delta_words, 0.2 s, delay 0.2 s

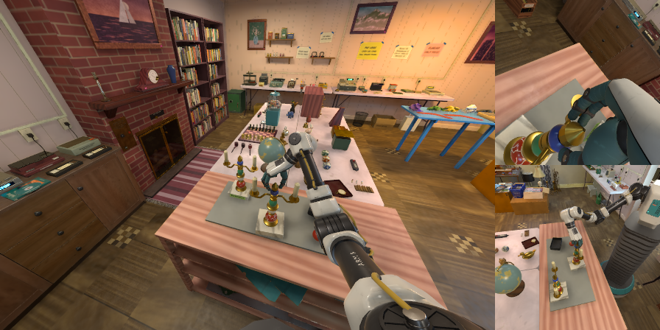R 115 492 528, 0 100 0, -100 0 -7, 35, tips 16 20 124, 24 70 125, 6 70 126, -10 41 58, -22 40 53. Base. Camera 1556, 0 58 81, 100 0 0

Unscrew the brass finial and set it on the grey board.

R right 2 near 1 cw 49 open 1t499502500i499502500m500502500r500499506l501499504 B500500500
